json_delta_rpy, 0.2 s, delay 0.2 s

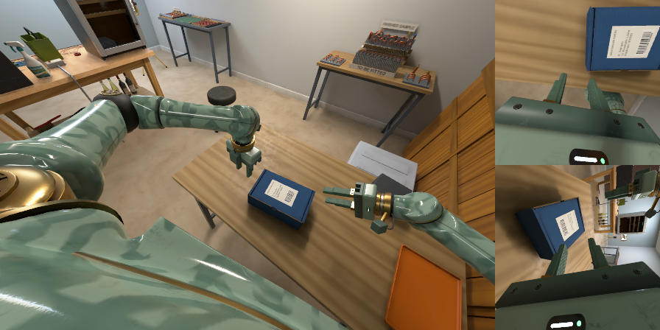R 454 -78 186, 4 89 -46, 2 46 89, 40. L 414 211 194, 1 0 -100, -28 -96 0, 40. Base. Camera 104 36 664, 55 29 -78, 46 -89 0

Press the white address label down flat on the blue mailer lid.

{}
